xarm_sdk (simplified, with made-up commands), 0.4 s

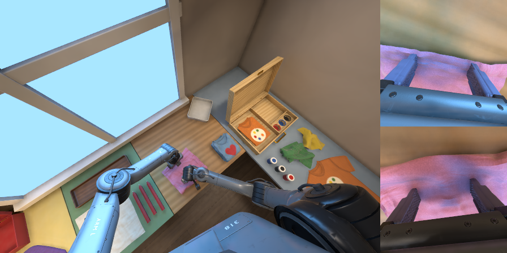R 253 -36 13, 0 0 -100, -37 93 0, 94. L 376 14 14, 1 0 -100, 37 -93 0, 92. Base. Head -25 67. Camera 214 -24 966, 36 -16 -92, -42 -91 0
right.set_servo_cartesian([253.1, -35.7, 13.4, -179.9, 0.2, -158.3])
right.set_gripper_position(848)
left.set_servo_cartesian([375.5, 14.2, 13.6, -180.0, -0.5, 21.5])
left.set_gripper_position(829)
base.move(0.0, 0.0, 0.0)
head.move(-24.6, 66.6)

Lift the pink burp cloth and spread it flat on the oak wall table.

right.set_servo_cartesian([216.6, -44.5, 11.5, -180.1, 0.1, -160.9])
left.set_servo_cartesian([340.1, -0.4, 11.6, -179.8, -0.1, 19.1])
